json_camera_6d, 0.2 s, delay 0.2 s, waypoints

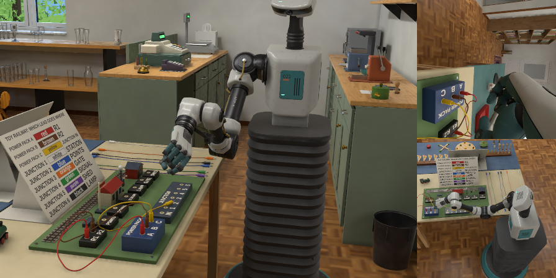R -127 94 1411, -66 74 -10, 43 26 -86, 11, tips 17 28 106, 18 66 107, 6 44 74, -10 41 66, -21 39 60. Base. Camera 1416, 2 -96 -26
{"arm": {"position": [-0.127, 0.094, 1.411], "rotation": [0.615, 0.617, 0.491, 0.430, 0.260, -0.865], "gripper": 0.011, "thumb": [0.017, 0.028, 0.106], "index": [0.018, 0.066, 0.107], "middle": [0.006, 0.044, 0.074], "ring": [-0.010, 0.041, 0.066], "little": [-0.021, 0.039, 0.060]}, "base": [0.000, 0.000, 0.000]}

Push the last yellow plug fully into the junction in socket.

{"arm": {"position": [-0.134, 0.093, 1.423], "rotation": [0.720, 0.464, 0.516, 0.440, 0.269, -0.856], "gripper": 0.012, "thumb": [0.017, 0.028, 0.107], "index": [0.018, 0.066, 0.107], "middle": [0.006, 0.043, 0.074], "ring": [-0.010, 0.041, 0.065], "little": [-0.021, 0.039, 0.060]}, "base": [0.000, 0.000, 0.000]}
